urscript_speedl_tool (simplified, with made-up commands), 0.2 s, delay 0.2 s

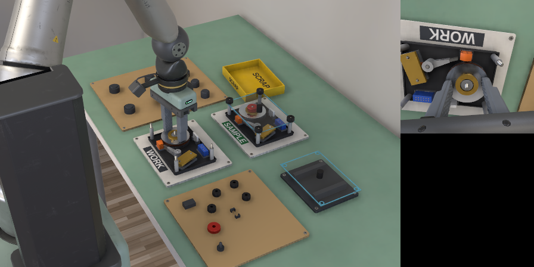R -71 815 1096, 0 100 0, -63 0 78, 43. Base. Camera 1657, -1 60 80, 100 2 0

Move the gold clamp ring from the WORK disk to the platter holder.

speedl(in_tool([-0.001, -0.002, 0.003, 0.00, 0.00, 0.00]), a=5)
rq_move(156)
set_base([0.000, 0.000, 0.00])
